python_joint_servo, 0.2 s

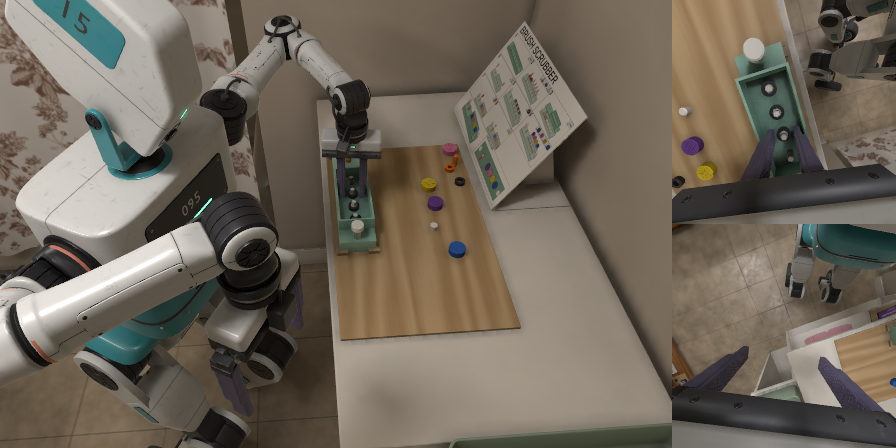R joints 142 37 -113 98 -49 97 -126, 400 -184 284, 0 0 -100, 0 100 0, 128. L joints 73 99 -70 137 -86 90 -32, 273 381 57, 0 0 -100, -94 -34 0, 34. Torso joints 272. Base. Camera 641 -458 926, -30 61 -73, 91 42 -2
right.servo_j([2.484, 0.653, -1.978, 1.704, -0.858, 1.684, -2.198])
right.gripper.move(0.128)
left.servo_j([1.276, 1.723, -1.219, 2.383, -1.500, 1.579, -0.554])
left.gripper.move(0.034)
torso.move(0.272)
base.move(0.000, 0.000, 0.000)

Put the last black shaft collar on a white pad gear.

left.servo_j([1.315, 1.717, -1.154, 2.365, -1.424, 1.653, -0.560])
